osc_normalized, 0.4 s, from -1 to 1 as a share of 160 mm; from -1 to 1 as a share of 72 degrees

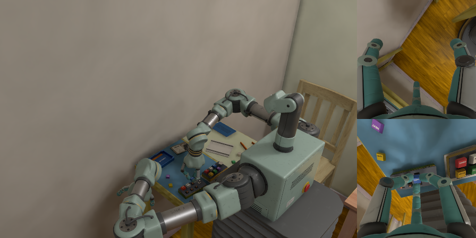R 406 36 58, 4 2 -100, -77 -64 -4, 15, tips 0 -16 146, 14 8 146, -13 7 147. L 418 370 104, 29 12 -95, -32 -92 -21, 142, tips 0 82 147, 71 -41 147, -71 -41 147. Base. Camera -406 955 1211, 58 -59 -56, -70 -72 2

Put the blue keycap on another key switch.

[-0.003, 0.003, -0.019, -0.001, -0.003, -0.007, 0.99, 0.000, 0.000, 0.000, 0.000, 0.000, 0.000, 0.000, 0.000, 0.000, 0.001, -0.003, 0.001, 0.000, 0.000, 0.000, -1.00, 0.000, 0.000, 0.000, 0.000, 0.000, 0.000, 0.000, 0.000, 0.000, 0.000, 0.000, 0.000]
